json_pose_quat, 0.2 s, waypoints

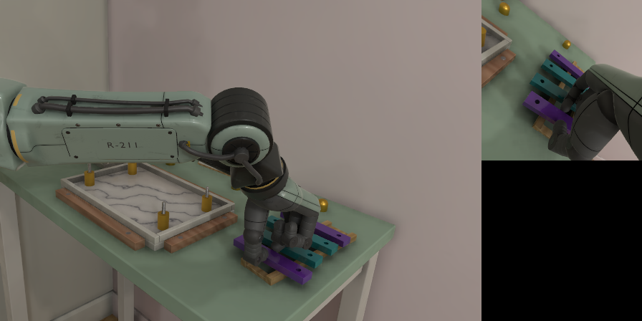R 596 -328 881, 0 0 -100, 100 1 0, 8, tips 23 36 128, 24 74 130, 8 53 79, -14 49 71. Camera 153 -647 1228, 70 63 -33, 69 -72 9
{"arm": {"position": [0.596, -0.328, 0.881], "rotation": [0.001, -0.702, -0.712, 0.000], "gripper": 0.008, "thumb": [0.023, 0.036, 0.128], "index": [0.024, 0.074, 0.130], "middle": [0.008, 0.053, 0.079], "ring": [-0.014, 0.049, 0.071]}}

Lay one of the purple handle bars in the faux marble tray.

{"arm": {"position": [0.597, -0.328, 0.890], "gripper": 0.000, "thumb": [0.023, 0.041, 0.126], "index": [0.025, 0.069, 0.128], "middle": [0.008, 0.053, 0.077], "ring": [-0.014, 0.050, 0.069]}}
